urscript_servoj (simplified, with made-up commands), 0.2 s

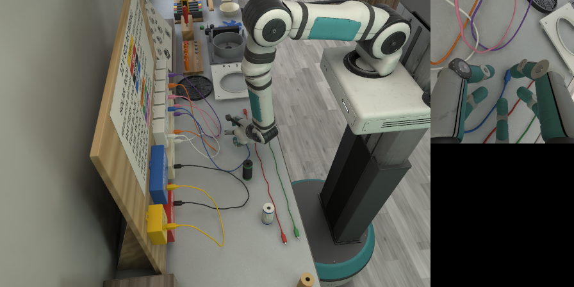R joints -10 68 121 68 -50 120, 447 -113 89, 29 -67 -68, -96 -19 -23, 46, tips 0 -31 146, 30 -10 146, 18 25 147, -18 25 147, -29 -10 147. Torso joints 922. Base. Camera 561 767 1059, -1 -65 -76, -100 8 -5
servoj([-0.1699, 1.1823, 2.1178, 1.1904, -0.8674, 2.0902])
rq_move(181)
set_thumb([0.000, -0.031, 0.146])
set_index([0.030, -0.010, 0.146])
set_middle([0.018, 0.025, 0.147])
set_ring([-0.018, 0.025, 0.147])
set_little([-0.029, -0.010, 0.147])
set_torso([0.922])
set_base([0.000, 0.000, 0.0000])

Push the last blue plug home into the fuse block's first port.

servoj([-0.1785, 1.2073, 2.1169, 1.1366, -0.9632, 2.1006])
rq_move(180)
set_middle([0.019, 0.025, 0.147])
set_ring([-0.018, 0.025, 0.146])
set_little([-0.029, -0.009, 0.146])
